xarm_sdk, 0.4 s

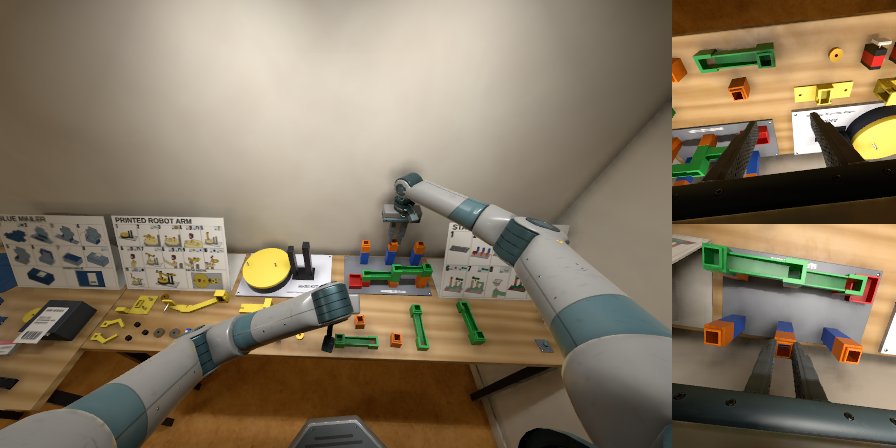R 724 -276 152, 0 0 -100, 10 99 0, 24. L 467 -20 151, 42 -2 -91, 5 100 0, 78. Base. Camera 139 -7 814, 72 -5 -69, -6 -100 0
right.set_servo_cartesian([724.3, -276.1, 151.7, -179.9, 0.0, 174.2])
right.set_gripper_position(159)
left.set_servo_cartesian([467.1, -20.2, 151.3, -179.8, 25.1, 177.4])
left.set_gripper_position(520)
base.move(0.0, 0.0, 0.0)

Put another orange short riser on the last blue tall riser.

right.set_servo_cartesian([723.9, -276.3, 138.8, -179.9, 0.1, 174.2])
right.set_gripper_position(0)
left.set_servo_cartesian([466.8, -20.2, 151.4, -179.7, 25.1, 177.4])
base.move(0.0, -0.1, 0.0)
